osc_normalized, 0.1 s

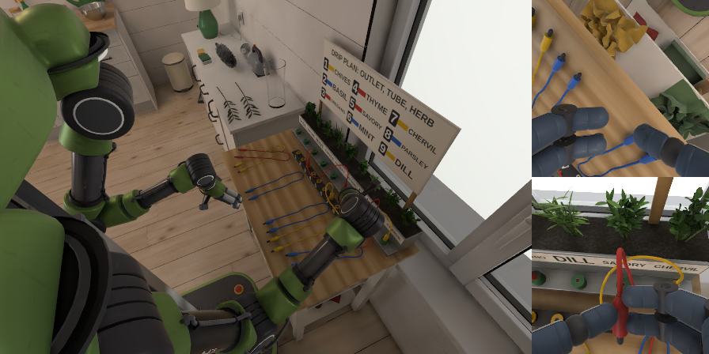R 638 -24 917, 62 9 -78, 17 -99 2, 3, tips 0 -11 126, 12 10 129, -12 10 130. L 271 223 842, 44 -21 -87, -53 73 -44, 18, tips 0 18 129, 12 -17 131, -12 -17 131. Base. Camera 242 -325 1608, 18 62 -77, 92 -38 -9

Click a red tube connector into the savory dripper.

[0.067, 0.012, -0.049, 0.001, -0.179, 0.005, 1.00, 0.000, 0.000, 0.000, 0.000, 0.000, 0.000, 0.000, 0.000, 0.000, 0.000, 0.000, 0.000, 0.000, 0.000, 0.000, 0.70, 0.000, 0.000, 0.000, 0.000, 0.000, 0.000, 0.000, 0.000, 0.000, 0.000, 0.000, 0.000]
